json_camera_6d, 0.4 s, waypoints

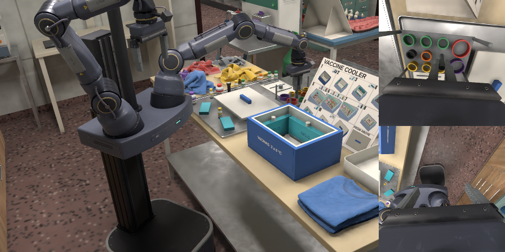R -113 -202 1184, 10 87 48, -59 44 -68, 110. L 530 -190 1883, 9 87 48, -91 27 -31, 13. Base. Camera 883, -10 -87 -48
{"right": {"position": [-0.113, -0.202, 1.184], "rotation": [0.804, 0.215, -0.555, -0.587, 0.438, -0.681], "gripper": 0.110}, "left": {"position": [0.530, -0.190, 1.883], "rotation": [0.399, 0.405, -0.823, -0.912, 0.268, -0.310], "gripper": 0.013}, "base": [0.000, 0.000, 0.000]}

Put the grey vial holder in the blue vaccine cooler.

{"right": {"position": [-0.114, -0.202, 1.184], "rotation": [0.804, 0.216, -0.554, -0.587, 0.440, -0.680], "gripper": 0.110}, "left": {"position": [0.460, -0.243, 1.846], "rotation": [0.319, 0.426, -0.847, -0.943, 0.235, -0.237], "gripper": 0.000}, "base": [0.000, 0.000, 0.000]}
